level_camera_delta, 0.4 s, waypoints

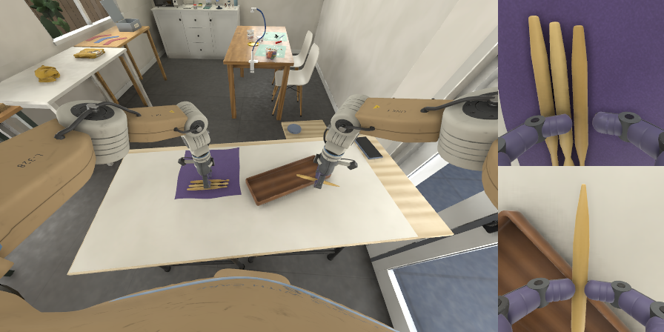R 256 546 361, -1 100 0, -33 -1 -94, 7, tips 0 -13 129, 0 11 130. L -163 588 392, 0 100 0, -7 0 100, 17, tips 0 18 130, 0 -15 130. Base. Camera 598, 0 78 62, 100 0 0

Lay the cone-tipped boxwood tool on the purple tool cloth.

R500500500500500500493t500503498i500494497 L499457497500500500509t500504500i500494501 B500500500
